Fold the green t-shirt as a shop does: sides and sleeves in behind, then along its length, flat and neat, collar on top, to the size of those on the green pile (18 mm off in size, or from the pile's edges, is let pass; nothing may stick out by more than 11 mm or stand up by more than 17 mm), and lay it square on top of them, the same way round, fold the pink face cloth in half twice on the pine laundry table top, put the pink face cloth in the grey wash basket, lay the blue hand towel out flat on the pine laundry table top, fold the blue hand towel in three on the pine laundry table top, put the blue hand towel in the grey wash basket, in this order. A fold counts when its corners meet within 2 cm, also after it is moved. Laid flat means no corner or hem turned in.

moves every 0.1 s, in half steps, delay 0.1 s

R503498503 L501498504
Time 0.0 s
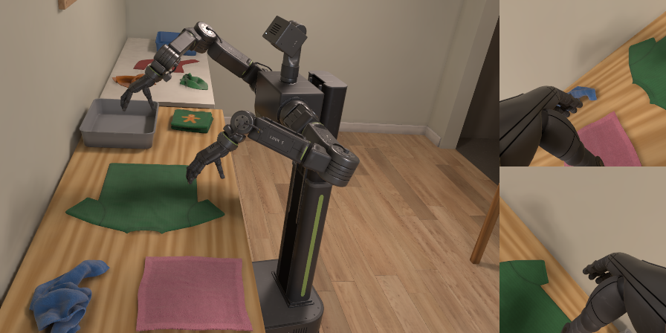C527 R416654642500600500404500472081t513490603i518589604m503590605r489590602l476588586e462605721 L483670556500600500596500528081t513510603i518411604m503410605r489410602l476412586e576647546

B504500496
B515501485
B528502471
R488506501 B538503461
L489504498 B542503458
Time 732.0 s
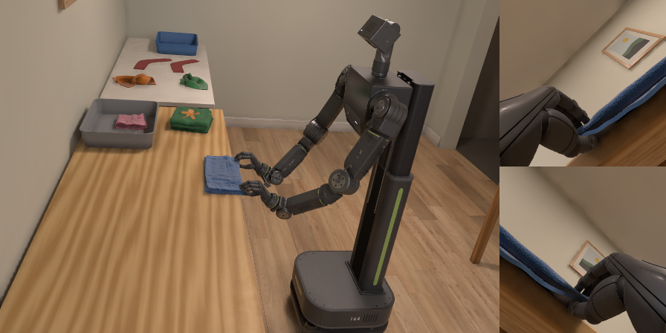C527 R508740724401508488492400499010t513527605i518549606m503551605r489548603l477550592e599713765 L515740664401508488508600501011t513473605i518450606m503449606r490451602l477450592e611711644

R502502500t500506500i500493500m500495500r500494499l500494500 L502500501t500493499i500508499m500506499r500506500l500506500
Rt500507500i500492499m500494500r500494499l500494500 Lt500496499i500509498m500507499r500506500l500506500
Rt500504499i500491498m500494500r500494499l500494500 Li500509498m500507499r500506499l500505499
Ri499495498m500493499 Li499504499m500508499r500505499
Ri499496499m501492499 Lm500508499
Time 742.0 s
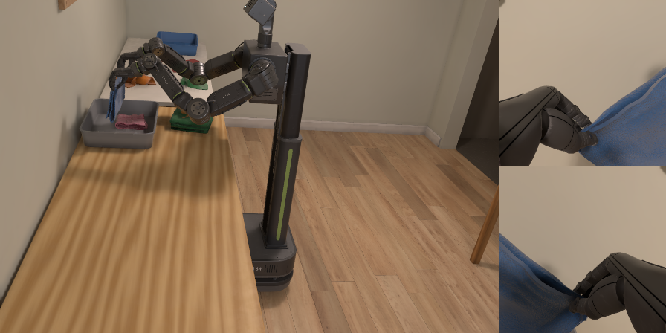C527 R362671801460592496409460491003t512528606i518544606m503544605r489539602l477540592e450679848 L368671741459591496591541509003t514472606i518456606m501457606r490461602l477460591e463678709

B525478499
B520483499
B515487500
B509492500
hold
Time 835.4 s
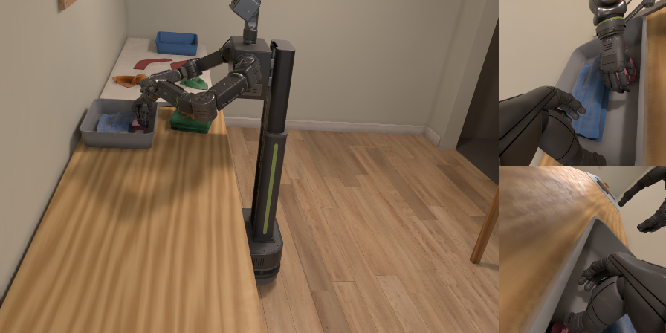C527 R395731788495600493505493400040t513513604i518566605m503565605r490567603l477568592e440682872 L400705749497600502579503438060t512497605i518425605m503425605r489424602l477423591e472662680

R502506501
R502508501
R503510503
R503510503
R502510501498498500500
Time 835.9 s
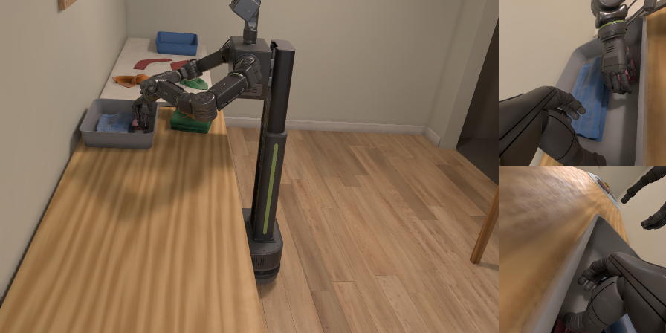C527 R395733789495600493505493400040t513513604i518566605m503565605r490567603l477568592e441683871 L400705749497600502579503438060t512497605i518425605m503425605r489424602l477423591e472662680

R500510502
R500510502
R500510502
R500510500
R498510500
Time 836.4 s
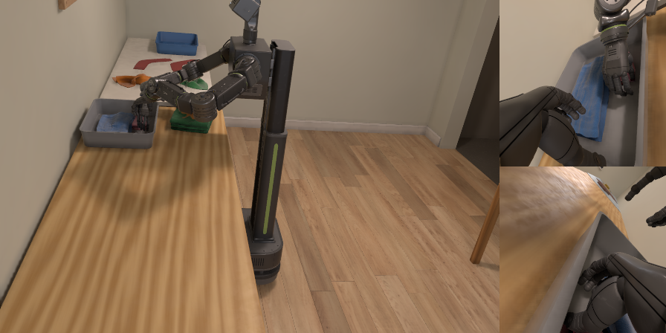C527 R395736789495600492506492400040t513513604i518566605m503565605r490567603l477568592e441684871 L400705749497600502579503438060t512497605i518425605m503425605r489424602l477423591e472662680

R498508500
R500506502
R502506501
R502506501
hold
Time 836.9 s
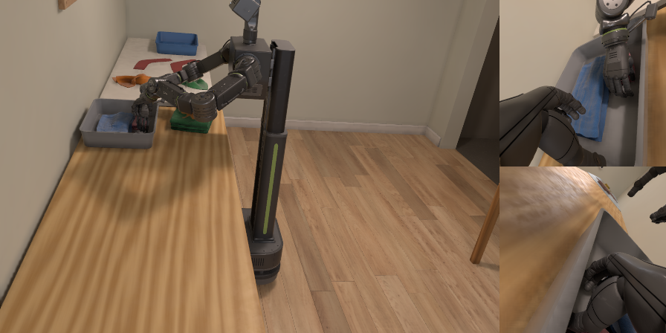C527 R395738789495600492506492400040t513513604i518566605m503565605r490567603l477568592e442685870 L400705749497600502579503438060t512497605i518425605m503425605r489424602l477423591e472662680

hold
R502498501
hold
Rt500500501
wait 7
Rt500499499
hold
hold
hold
hold
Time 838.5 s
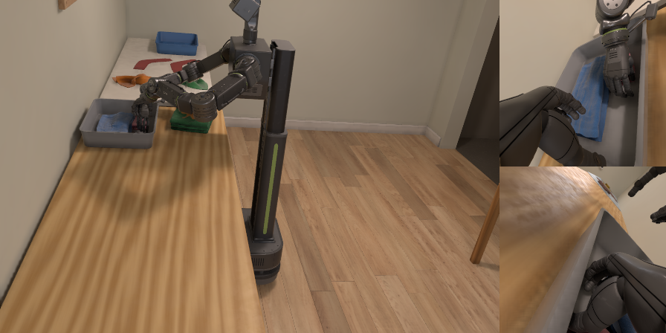C527 R395738789495600492506493400040t513513605i518566605m503565605r490567603l477568592e442685870 L400705749497600502579503438060t512497605i518425605m503425605r489424602l477423591e472662680

Rt501500500
hold
hold
hold
Rt500500501
hold
hold
hold
hold
hold
hold
Rt501499500
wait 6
Rt500499499
hold
hold
hold
hold
hold
Rt500500501
hold
hold
hold
R502500500
R500500498
R499500496500502500500
R499500494
R498500492
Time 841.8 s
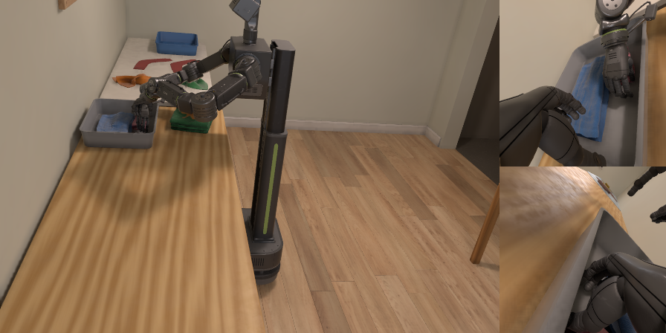C527 R395738788495600492505493400041t513513605i518566605m503565605r490567603l477568592e441685869 L400705749497600502579503438060t512497605i518425605m503425605r489424602l477423591e472662680

R498500492
R499500494
R499500494
hold
R501500496
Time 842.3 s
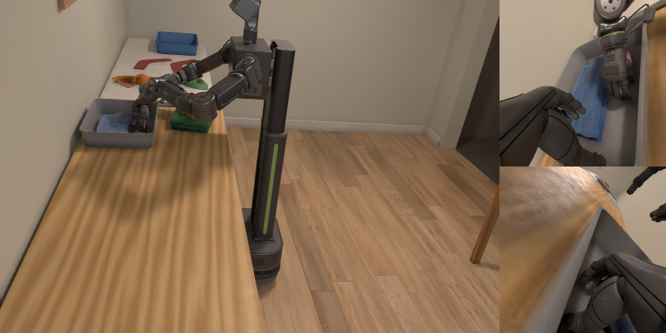C527 R394738787495600493505493400041t513512605i518566605m503565605r490567603l477568592e441685868 L400705749497600502579503438060t512497605i518425605m503425605r489424602l477423591e472662680

Rt500501500
hold
hold
Rt501502499
hold
hold
Rt500501500
hold
hold
hold
hold
Rt500500501
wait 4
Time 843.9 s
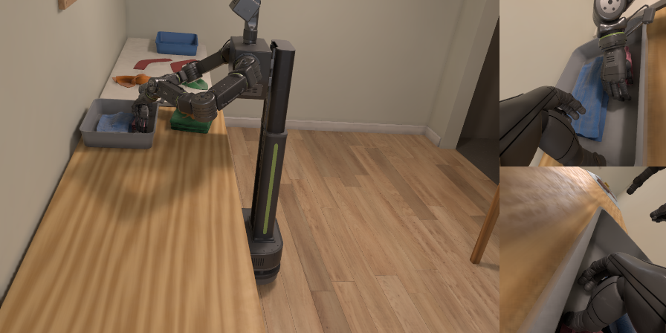C527 R394738786495600493505493400040t513513604i518566605m503565605r490567603l477568592e441685867 L400705749497600502579503438060t512497605i518425605m503425605r489424602l477423591e472662680

hold
hold
hold
hold
hold
Rt500499499
hold
hold
hold
hold
hold
hold
Rt499499501
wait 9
Rt500499500
hold
hold
R505492503500500502500
R509482504
R512472505
R510468506m500501500l500501500
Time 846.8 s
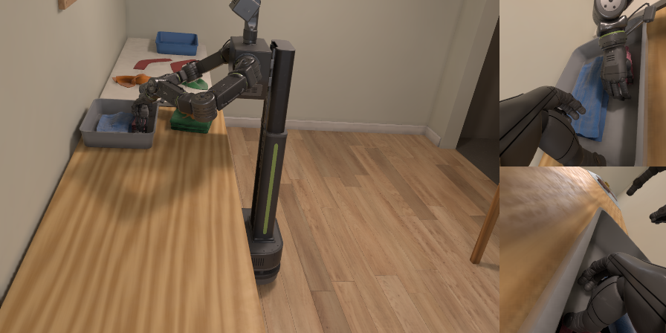C527 R394737786495600493505493400041t512512605i518566605m503565605r490567603l477568592e441685868 L400705749497600502579503438060t512497605i518425605m503425605r489424602l477423591e472662680

R505464505
R503460503t500499500i500501500m500502500r500501500
R501458506500502498500l500501500
R502454508t500498500i500502500m500502500r500502500l500502500
R499450515501506498500
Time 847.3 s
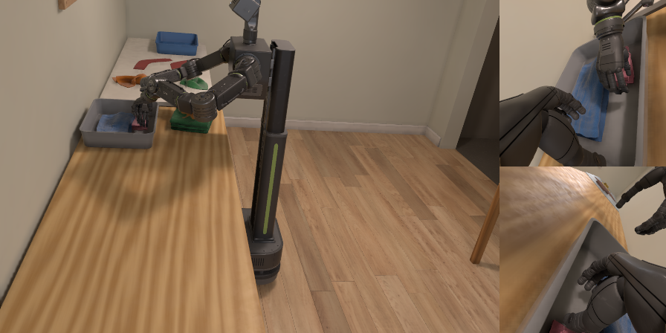C527 R395729787495600493505493400043t512512605i518567605m503567605r490567603l477569592e440682871 L400705749497600502579503438060t512497605i518425605m503425605r489424602l477423591e472662680

R498446519502510500500t500498500i500502500m500502500r500502500l500502500
R496448526503516497500
R494450528501518498500t500498500i500502500m500502500r500502500l500502500
R493460532501522498500
R492470535501524498500t500498500i500502500m500502500r500502500l500502500
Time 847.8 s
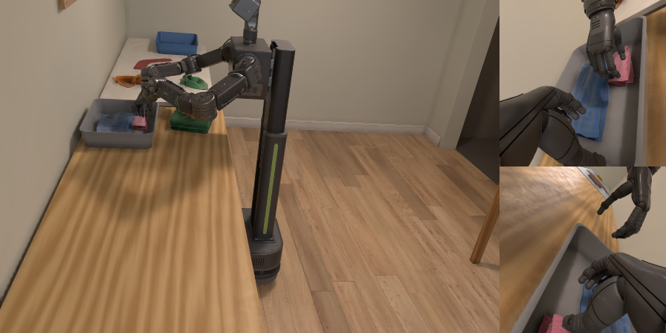C527 R394717791496600495495495400047t512510605i518569605m503569605r490569603l477572592e439677876 L400705749497600502579503438060t512497605i518425605m503425605r489424602l477423591e472662680

R492476537501526498500i500502500
R490478537501528498500t501498500i500502500m500502500r500502500l500502500
R489482540500530498500
R489484542500532500500t500498500i500502500m500502500r500502500e512484532
R489486542500534500500t500498500
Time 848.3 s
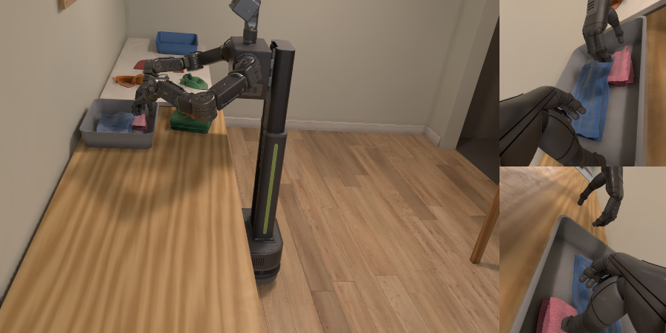C527 R392712800496600496475496403052t513507605i518572605m503572605r490572603l476575592e442675883 L400705749497600502579503438060t512497605i518425605m503425605r489424602l477423591e472662680

R489488542500534498500t500498500i500502500m500502500r500502500l500501500
R489490540500534498500
R489492540500534498500t500498500r500502500
R490494537501534498500i500501500
R490494537500532498500i500501500m500501500l500502499
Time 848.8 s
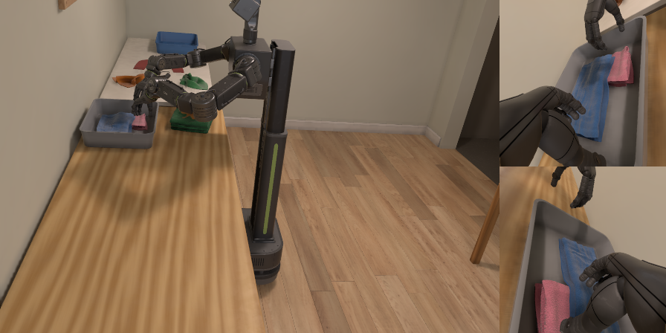C527 R389709809497600497450496414056t513505605i518574605m503574605r489574603l477575592e445672890 L400705749497600502579503438060t512497605i518425605m503425605r489424602l477423591e472662680

R491494533500530500500
R491496533500528500500t500499500i500501500m500501500r500501500
R491498531500528500500m500501500
R490498529500526498500
R494498520500518500500
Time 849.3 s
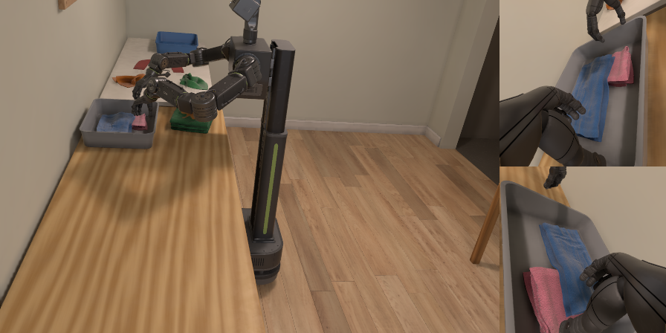C527 R386709816497600498431496428059t513504605i518575605m503575605r489576603l477574592e448672894 L400705749497600502579503438060t512497605i518425605m503425605r489424602l477423591e472662680

hold
hold
hold
R495498515 L498502509500492500500t500499500r500501500l499500500
R487496530500498500500 L492504516500486500500t500498500i500501500m500501500r500502500l500501500
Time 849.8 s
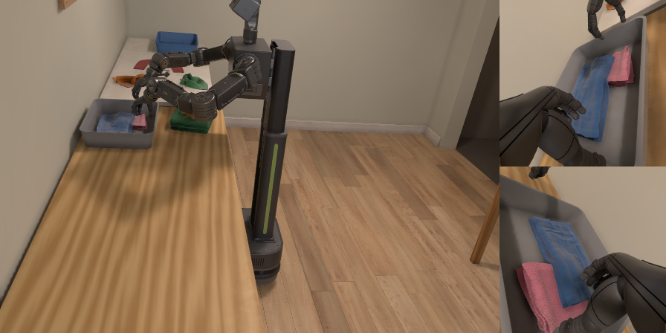C527 R385709819497600498425496434059t513503605i518575605m503575605r489576603l477574592e449671895 L400705749497600502579503439060t512497605i518425605m503425605r489424602l477423591e472662680

R478494546 L488506526500480500500t501494500i500503500m500502500
R472494556500496500500 L484506528500474500500t500499500i500502500r500502500l500501500
R468492563500496500500 L483508533500470502500t500495500i500503500m500502500
R463492570500494500500 L480508536500466502500t501488499i500507500m500504500r500502500l499499499
R460490575 L479510540500464502500t500497500i500502500m500501500
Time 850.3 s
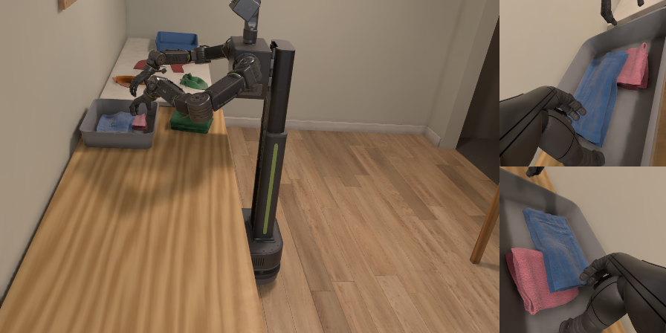C527 R379708830497600498427497432059t513503605i518575605m503575605r489576603l477574592e451669899 L396706755497600502589504454052t513492605i518428605m503427605r489426602l478428593e467665685

R459490580500494500500 L477512542500462500500t500491499i500506500m500504500r500503500l499499499
R459490580 L477512542500464500500t499505500i500499500m500501500
R461490577500496500500 L479510540500464500500t500503500i500500499m500502500r500503500l499499499
R467492568500496500500 L482510535499468502500i500498500l499499499
R471492560500496500500 L485508530498472500500t500501500i500501500m500502500l499499499e465502543
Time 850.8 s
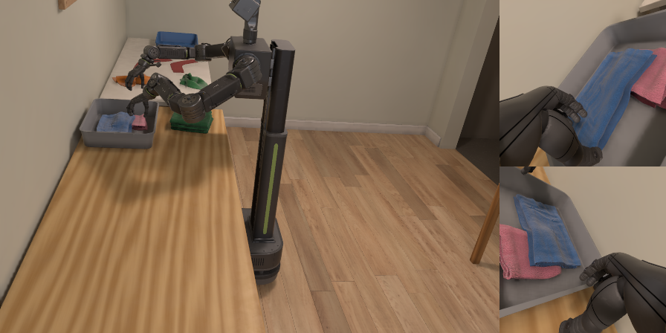C527 R370706848498600497430497429059t513503605i518575605m503575605r489576603l477574592e452666901 L391709764497600501598503481046t513489604i518432605m503430605r489430602l478431593e459670695

R475492551502496501500 L486508528500476500500i500501500l499499499e468492536
R477494542 L489504523500478502500i500501500l499498498e471488532
R486494526 L493502514500486502500
R496496511500500500500 Ll500498498
hold
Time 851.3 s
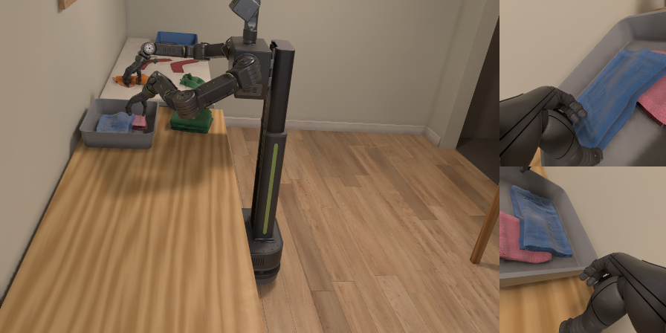C527 R364705858498600498431497427059t513503605i518575605m503575605r489576603l477574592e451665900 L388711770496600500600504498045t513489604i518432605m503432605r489431602l477431592e452670703

hold
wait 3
R501500498 L501500498
R501498496 L501500496
hold
L503500497
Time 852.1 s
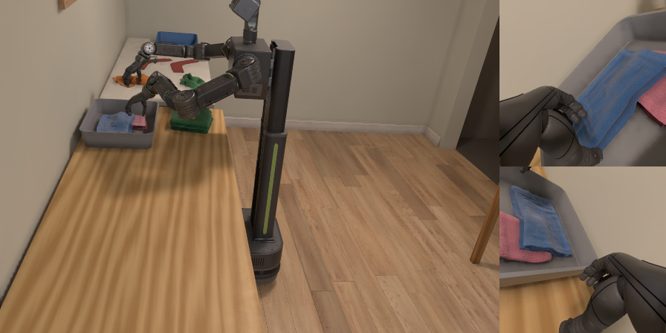C527 R364705858498600497431497427059t513503605i518575605m503575605r489576603l477574592e450665900 L387711769496600500600504498045t513489604i518432605m503432605r489431602l477430592e452670703

hold
hold
hold
L502498508500488498500r500501500e487490515
L504498518498476499500e474478529
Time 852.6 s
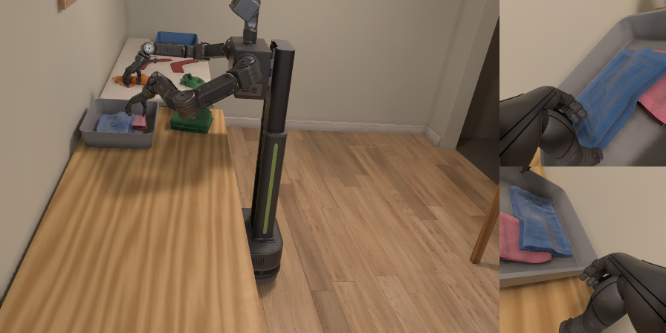C527 R364705858498600498431497427059t513503605i518575605m503575605r489576603l477574592e450665900 L388711769496600500600504498045t513489604i518432605m503432605r489431602l477430592e452670703

L504498526498468499500e458452541
L505500530498466499500t500498500i500501500l500501500e450420543
L505500528498464499500t500499500e447400554
L504500526498462499500r500501500e451394563
Re496496499 L504500526498460499500m500501500e457402580
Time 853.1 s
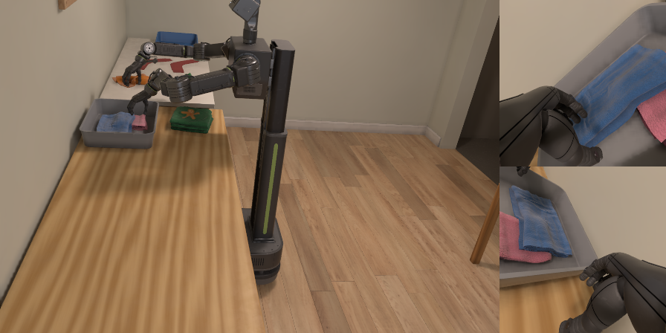C527 R364705858498600498431497427059t513503605i518575605m503575605r489576603l477574592e450665900 L388712776498600498597502523044t513488604i518433605m503432605r489432602l477431592e444657711

L504500526495458497500t500499500m500501500e464414591
Re498494499 L505500528495458497500t500500501e474426597
L505502530498458499500t500499500e482440597
L505506530498460499500t499500500e488456597
R503498497 L505506530498460499500t500500499e494472594
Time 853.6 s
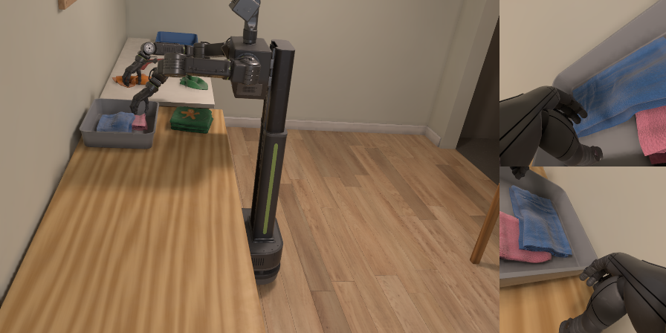C527 R364705858498600498431497427059t513503605i518575605m503575605r489576603l477574592e450664901 L389713782501600495585502553043t513488605i518433605m503433605r489432602l477431592e436638730

L505508528498464499500e498480589
L504510526498468499500t500499500r500501500l500501500e502492578
L505512521498474499500t500500501i500501500m500501500e504498567
L507514519498480499500e504506559
L506514515498486500500e504510542
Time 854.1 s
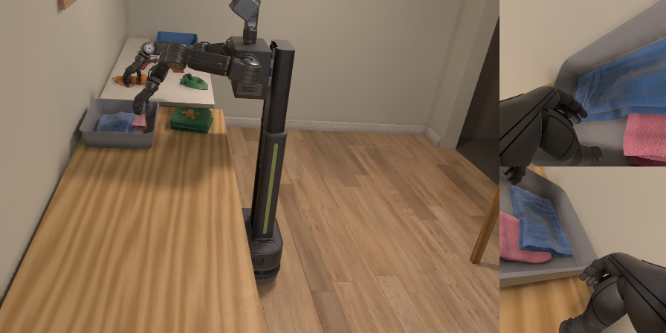C527 R364705858498600498431497427059t513503605i518575605m503575605r489576603l477574592e450664901 L389715788504600494568502573042t512488605i518433605m503433605r490433602l477432592e436634749

L505516513500490500500e503516530
L506522509e500526518
L505530505
L505540503t500500499
Re499502496 L505548503e500550508
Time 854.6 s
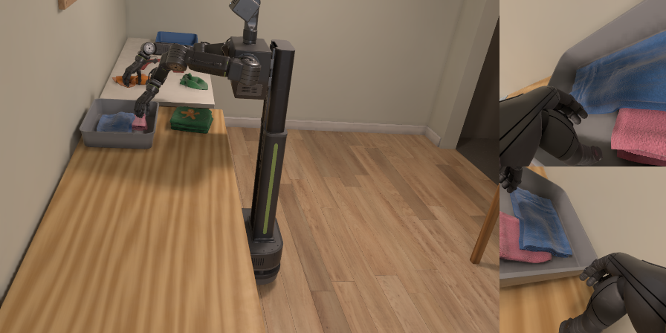C527 R364705858498600498431497427059t513503605i518575605m503575605r489576603l477574592e450664901 L390721791504600494564502577042t512488605i517434605m503434605r490433602l477432592e437637755

L504552501e501556504
L504550501e503554503
L502546500e505546505
L502538500e505542505
L504534499e505538505
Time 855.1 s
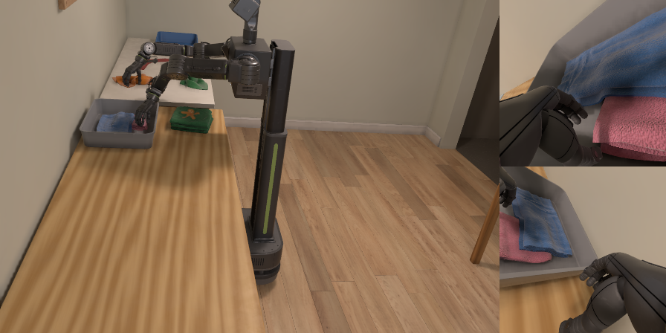C527 R364705858498600497431497427059t513503605i518575605m503575605r489576603l477574592e450664900 L390732791504600494564502577042t512488604i517434605m503434605r490433602l477432592e437648756

L504530499e505536505
L503520497
hold
hold
L502498500
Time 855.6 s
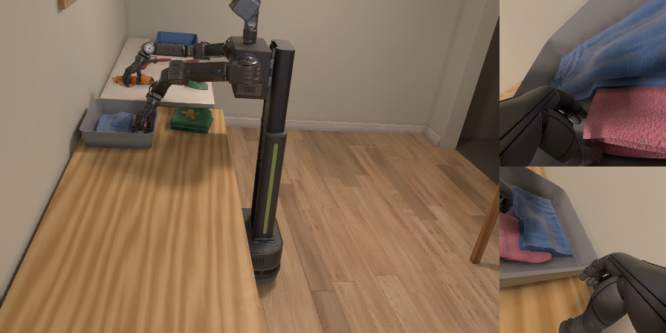C527 R364705858498600497431497427059t513503605i518575605m503575605r489576603l477574592e450664900 L390737791504600494564502577042t512488604i517434605m503434605r490433602l477432592e438654757

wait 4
L501500498500504500500t500498500i500502500m500502500r500501500l500502500
L502500500500506500500t500494500i500503500m500501500r500504500l500504500
L500502500499508502500t500498500i500502500m500502500r500502500l500503500e503512493
L500502502499508502500t500497500i500502500r500506500l500505500
L500502500499508502500t501487498i500507499m500504499r500505500l500505500
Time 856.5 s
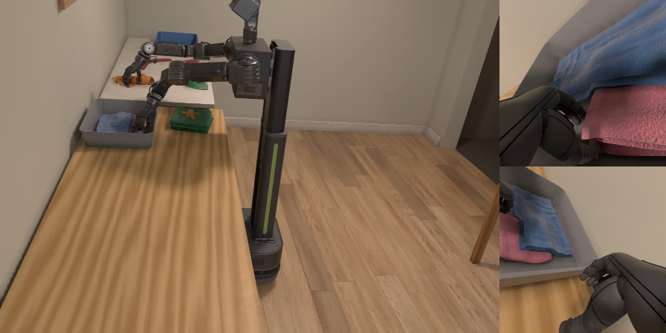C527 R364705858498600497431497427059t513503605i518575605m503575605r489576603l477574592e450664900 L390737792503600493567503574036t512485604i517436605m503435605r490436602l477435592e438654756

L500502500500508500500t500497500i500504500m500504500r500503500l500502500
Lt501491499i500505500m500503500r500503500l500503500
Lt500504501i500499501m500501501r500499500l500499500
Lt500498500i500502500m500501500r500503500l500503500
Lt500492498i500505499m500503499r500505500l500504500
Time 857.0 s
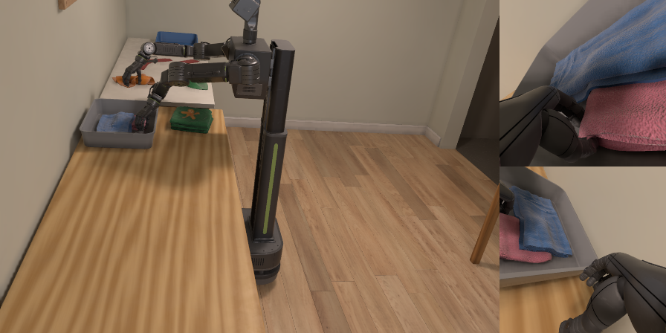C527 R364705858498600497431497427059t513503605i518575605m503575605r489576603l477574592e450664900 L390738792503600492570503571025t513478604i517441605m503439605r490440602l477439592e438655756

Ll500505500
Lt500495499i500503499m500502500
Lt500502501i500500501r500502500l500502500
L502498500500500502500t500504502i500499501l500502500
L504500499r500502500
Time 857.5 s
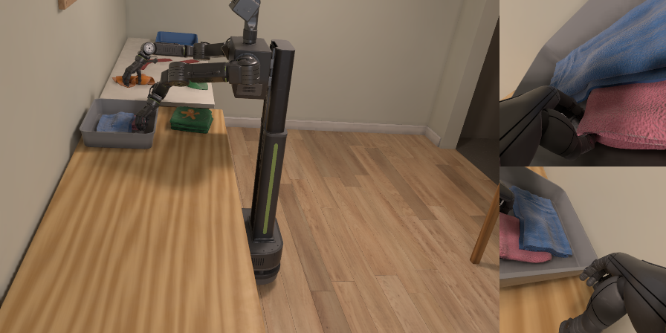C527 R364705858498600497431497427059t513503605i518575605m503575605r489576603l477574592e450664900 L390738792503600492570503571016t513472603i517445605m503442605r490446602l477444592e438655756

Lm500501500r500502500l500502500e501512498
L504502499r500502500l500502500
L502502500
L502504500r500501500
Lt500501500l500501500
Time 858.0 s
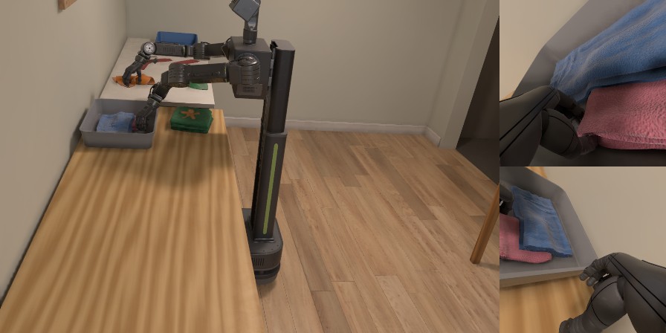C527 R364705858498600497431497427059t513503605i518575605m503575605r489576603l477574592e450664900 L390738792502600493570504571018t513474604i517445605m503443605r490449602l477447592e438656755

hold
hold
hold
hold
hold
hold
hold
Lt500502501
hold
hold
hold
hold
hold
Lr500501500
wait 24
L501504498502500500500m500501500
L501504498503500497500r500498500l500498500
L501504498505500495500t500503500r500495500l500496500e502510491
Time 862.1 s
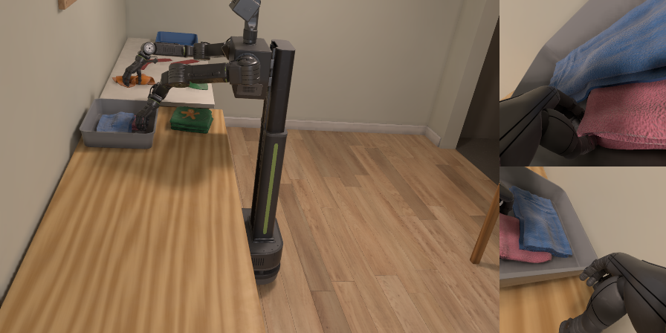C527 R365705858498600497431497427059t513503605i518575605m503575605r489576603l477574592e450664900 L390738792502600493570504571018t512474604i517445605m503443605r490450602l477448592e438657755

L501504498505500495500r500494500l500495500e501516494
L503504497503500495500
L504504499t501503501i500499500
Lt501503501
Lt501504501
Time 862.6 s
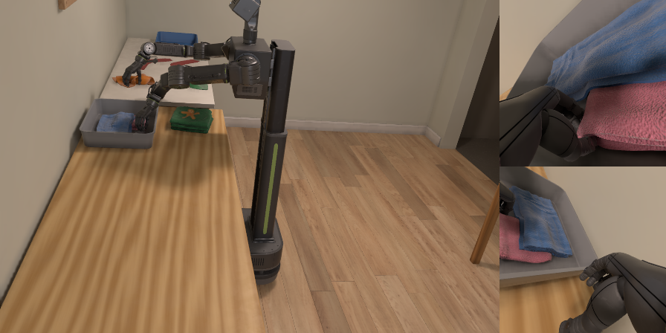C527 R364705858498600498431497427059t513503605i518575605m503575605r489576603l477574592e450665900 L390738792506600495570499572018t512475604i517445605m503444605r490444602l477443592e438658753

hold
Li501499500
Lt500504501
hold
Lt500505501i500499501
hold
hold
Lt501504501
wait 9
Lt501502500i500498500
hold
hold
Lt501502501
Lt501498500i500501500r500504500l500503500
Lt501492498i500504499m500501500r500505500l500504500
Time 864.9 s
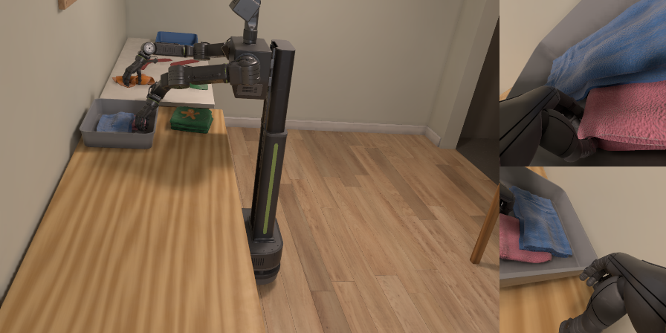C527 R365705858498600497431497427059t513503605i518575605m503575605r489576603l477574592e450665900 L390738792506600496570499572021t512478604i518444605m503444605r490444602l477443592e438658753

Lt501487496i500507498m500503499l500504500
Lt501490497i500505499
Lt501496499r500501500l500502500
Lt500501501i500500501m500500501r500501500
Lt500503502i500499501m500499501
Lt500504502r500502500l500501500
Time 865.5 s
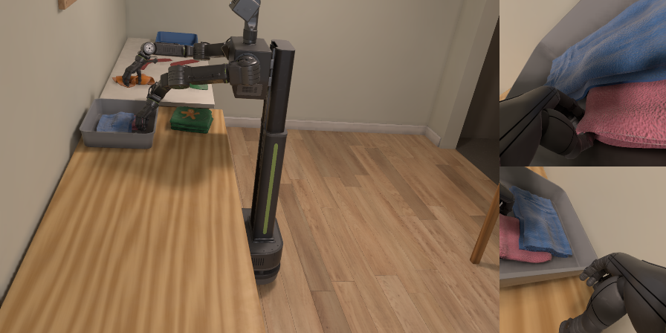C527 R365705858498600497431497427059t513503605i518575605m503575605r489576603l477574592e450664900 L390739792506600495570499572009t513469603i518449604m503446605r490449602l476448592e438658753

Lm500501500r500502500l500502500
Lr500502500
hold
Lt500503501r500501500
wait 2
Lt500503501
hold
Ll500501500
L503502497500498500500t500504501i500498501r500499500l500499500
L503502497500496500500t500505501m500499501r500496500l500496500
L503504497499494502500t500506501i500497500m500498500r500493500l500493500e502500516
L504504499499494502500t500505501i500498500m500499500e502498518
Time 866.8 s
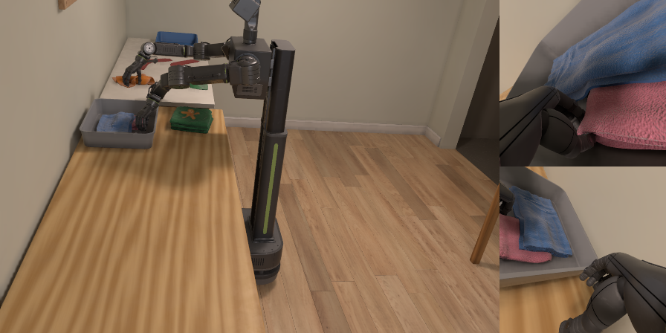C527 R364705858498600497431497427059t513503605i518575605m503575605r489576603l477574592e450665900 L390738792506600496569499573012t513471604i518448605m503446605r490450602l476448592e438658753

L504504499499492502500t500506501i500498500e503498520
L504504499499492502500r500499500
L504504499499490502500l501500500e505500519
L504504499499490502500i500501500m500501500r500501500l501501500
L506504499498490500500t501499500i500502499r500506500l500505500e504496526
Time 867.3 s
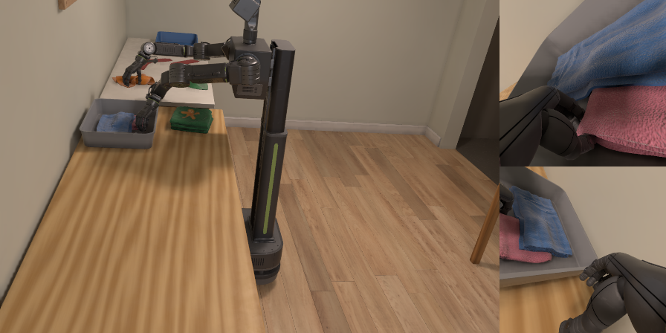C527 R365705858498600498431497427059t513503605i518575605m503575605r489576603l477574592e450664900 L390739792504600495564502577014t512472603i518446605m503446605r490445602l477443592e438657756

L506504499498488500500t502490497i500506498m500503499l500505500
L506504499498488500500t502482494i500510497m500505498r500504500
L503502497499488502500t503478491i499512496m500506498e505500521
L504500499499488502500t502483492r500501500l500502500
L503500497500488500500t502488495i499510497r500502500l500502500e506496523
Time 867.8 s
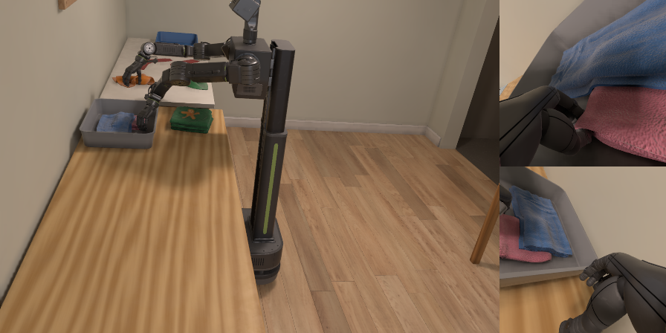C527 R364705858498600497431497427059t513503605i518575605m503575605r489576603l477574592e450664900 L390739792504600494557503582001t513463601i517449604m503450604r490451602l477449592e439656760

L506500499500488500500t502492497i500509498l500502500
L506500499500490500500t502494498i500507498m500502500r500502500l500502500
L506502499500492500500t501497499i500506498m500501500r500501500l500501500e506502515
L506502499500492500500t501503501i500502499m500499500r500498500l500497500e506502515
L506502499500492500500t500508503i500499501m500498501r500495500l500495500e505504513
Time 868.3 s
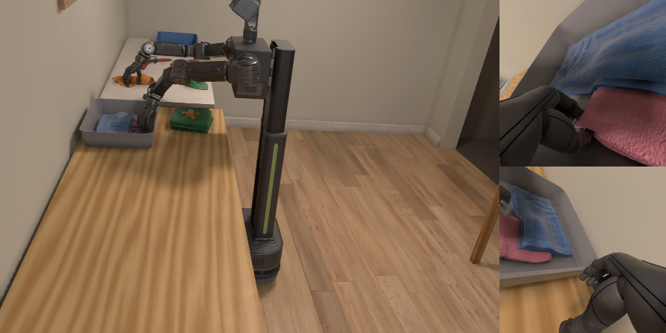C527 R364705858498600498431497427059t513503605i518575605m503575605r489576603l477574592e450664900 L391739792504600494550503587001t513464602i518449605m503450604r490453602l477451592e440655764

L503502497500494500500t500510503m500498501e505504511
L503502497500496500500t500510503
Lt500511502l500499500
Lt501511503
Lt501511503
Lt501511503
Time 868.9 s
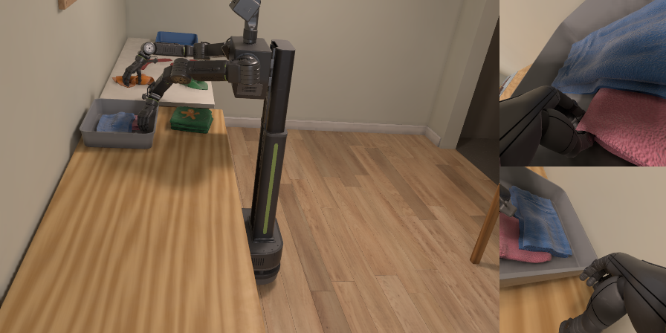C527 R365705858498600498431497427059t513503605i518575605m503575605r489576603l477574592e450664900 L391738792504600494547503588009t512470603i518448606m503448605r490448602l477446592e440654765

Lt501511502
Lt501511502
hold
Lt501510502
Lt502510502
hold
Lt502510502
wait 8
Lt502509502
hold
hold
hold
Lt503509501
hold
Lt503508501
hold
hold
hold
hold
hold
Lt502507502
hold
hold
hold
Lt502507501
hold
hold
hold
Lt502506501
hold
hold
L504504499
L504502499
L504500499
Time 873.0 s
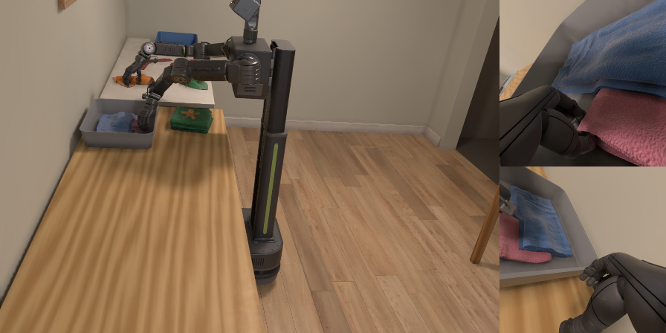C527 R365705858498600497431497427059t513503605i518575605m503575605r489576603l477574592e450664900 L391738792504600494547503588013t513474604i518448606m503448605r490448602l477446592e440654765

L501498498m500499500r500499500l500499500
L503496497
L503496497500502500500t501507501i500497500m500497500r500497500l500497500
L505496497500504500500t501506500i500496499m500496500r500496500l500496500
L505496497500506500500t500504500i500497500m500498500r500498500l500498500
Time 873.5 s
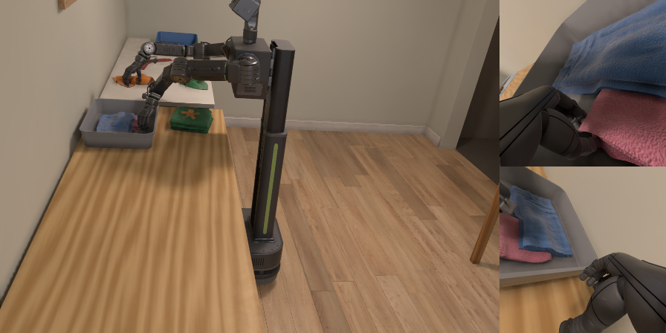C527 R364705858498600497431497427059t513503605i518575605m503575605r489576603l477574592e450664900 L391738792505600494547503588018t514478605i518448606m503447605r490447602l477445592e440653765

L505496497500508500500t500507500i500494500m500494500r500494500l500494500
L505496497502508500500t499503500i500497500m500497500r500497500l500497500e495502489
L505498497502508500500t499506499i500492500m500492500r500492500l500492500e496504484
L505498497500508500500t499501499e497506488
Lt499500499r500496500
